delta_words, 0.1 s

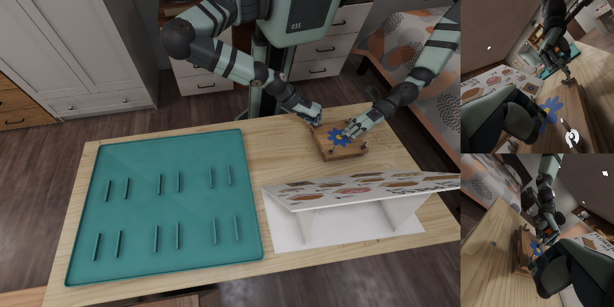R 258 567 462, 27 96 -11, 89 -30 -35, 0, tips 17 37 67, 14 41 105, 5 36 62, -8 34 55. L 359 576 414, -45 88 -14, 70 45 56, 0, tips 18 -37 68, 15 -38 104, 5 -37 63, -9 -34 56. Base. Camera 619, -3 85 52, 100 4 0

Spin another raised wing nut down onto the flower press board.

R right 14 down 1 away 8 tipaway 0t500500500i500499499m500500500r500500500 L right 3 down 16 away 4 tipaway 1 tipright 1t500499500i503511495m500500500r500500500 B500500500
